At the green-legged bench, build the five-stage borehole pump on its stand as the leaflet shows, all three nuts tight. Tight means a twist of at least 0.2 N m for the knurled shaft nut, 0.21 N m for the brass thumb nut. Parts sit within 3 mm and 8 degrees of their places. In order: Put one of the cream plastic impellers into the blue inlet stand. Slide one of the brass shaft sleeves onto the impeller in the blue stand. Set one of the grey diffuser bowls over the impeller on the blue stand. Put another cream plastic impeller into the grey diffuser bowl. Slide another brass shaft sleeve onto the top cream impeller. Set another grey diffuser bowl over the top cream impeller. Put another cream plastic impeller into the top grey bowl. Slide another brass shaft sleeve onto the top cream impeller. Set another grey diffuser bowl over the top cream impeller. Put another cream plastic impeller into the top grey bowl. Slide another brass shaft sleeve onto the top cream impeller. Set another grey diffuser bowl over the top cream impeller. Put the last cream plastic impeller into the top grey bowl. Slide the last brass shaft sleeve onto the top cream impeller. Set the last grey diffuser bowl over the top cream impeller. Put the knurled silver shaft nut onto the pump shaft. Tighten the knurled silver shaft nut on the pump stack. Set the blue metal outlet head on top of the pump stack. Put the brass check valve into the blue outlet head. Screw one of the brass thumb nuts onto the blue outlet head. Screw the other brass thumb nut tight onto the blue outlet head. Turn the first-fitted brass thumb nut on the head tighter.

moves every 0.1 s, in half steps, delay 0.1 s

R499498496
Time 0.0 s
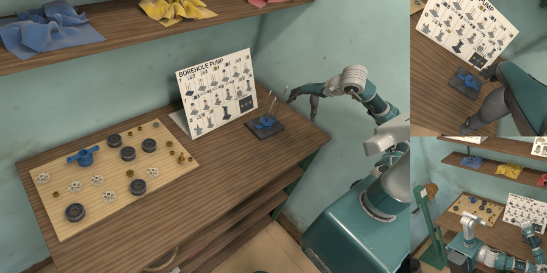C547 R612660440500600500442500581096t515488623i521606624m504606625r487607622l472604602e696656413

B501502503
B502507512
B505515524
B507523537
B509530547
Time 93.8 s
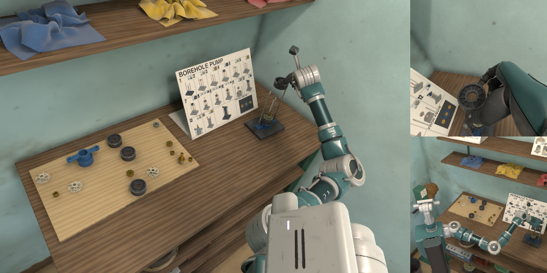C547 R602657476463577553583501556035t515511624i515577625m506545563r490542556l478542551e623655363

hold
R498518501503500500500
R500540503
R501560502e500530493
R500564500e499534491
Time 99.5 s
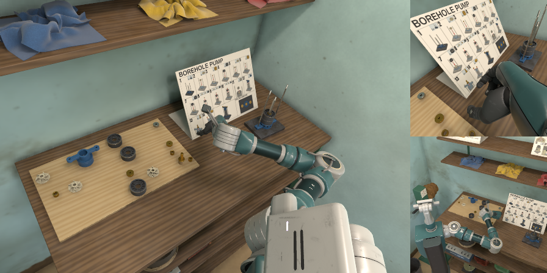C547 R520684424446576536555499584024t515520624i515574625m506543575r490540566l478539560e614663370

R400526451499486498500e429478556
R401524448500488500500e419472556
R401524448500488500500e413466553
R402524450500486500500e411464547
R400524451500486500500e404450545
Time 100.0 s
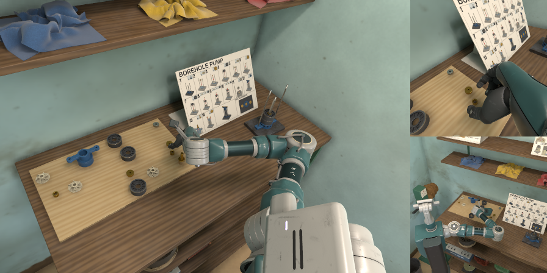C547 R495691412443577529545499589024t515520624i515574625m506543575r490540566l478539560e594656385

R402524450498486501500
R403526447498486501500
R404524449500486500500
R404524449500486500500
R404524449500488500500
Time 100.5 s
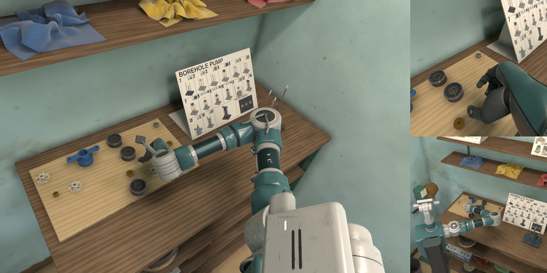C547 R469697400440577522534499594024t515520624i515574625m506543575r490540566l478539560e567645394

R404524449500488500500
R404524449499486498500
R405524450500486500500
R405522450498486501500e401490473
R406522449498488501500
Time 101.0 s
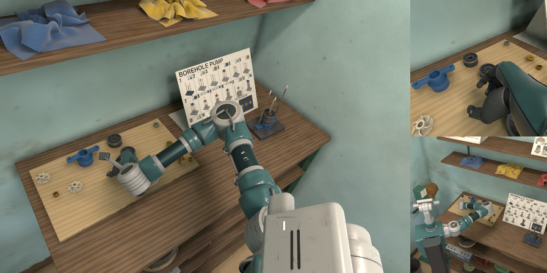C547 R444704388438577515523499597024t515520624i515574625m506543575r490540566l478539560e537640392

R408520451500488500500
R416522452500488500500
R433516462500490500500
R454510474500494500500
R478504486
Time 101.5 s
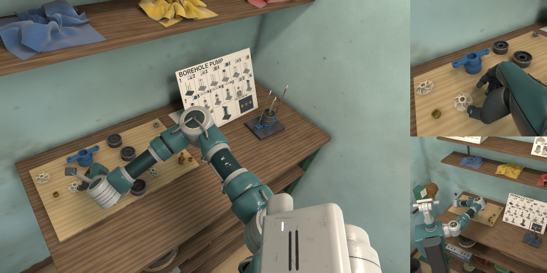C547 R422710377437577509513500599024t515520624i515574625m506543575r490540566l478539560e516640384

hold
hold
hold
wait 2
R506498498
hold
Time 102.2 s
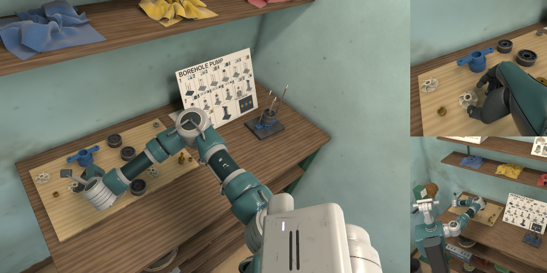C547 R420710376437577508513500599024t515520624i515574625m506543575r490540566l478539560e513640382

hold
hold
R492504499500498500500
R481512501
R474522502501496502500
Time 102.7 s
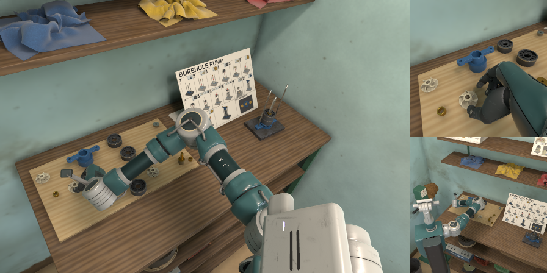C547 R420711376437577508512500599024t515520624i515574625m506543575r490540566l478539560e513640382

R474528502
R482526503
R493520500
R500510500
R503504498
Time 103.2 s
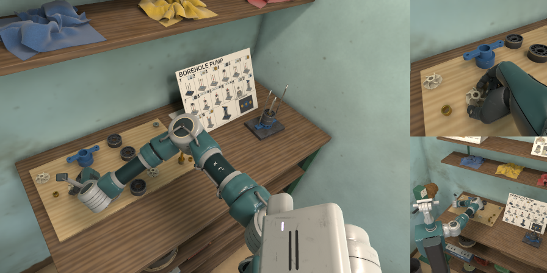C547 R415717377436577507511500599024t515520624i515574625m506543575r490540566l478539560e509644379

hold
Rt500503500i500498500
Rt500505500i500496500
Rt500505500i500496500
Rt500505500i500496500
Rt500504500i500496500
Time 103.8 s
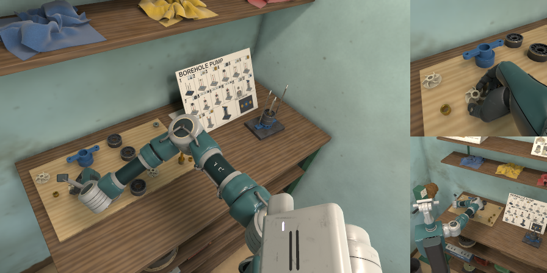C547 R415718377436577507511500599018t515524624i515571625m506543575r490540566l478539560e509644379

Rt500504500i500496500
Rt500504500i500496500
Rt499500500i500499500
Rt500504499i500495499m500500499r500500499l501500499
Rt500509498i501491498m500500497r500500497l501500497
Rt501512497i501488497
Rt500510497i501490497m500500497r500500497
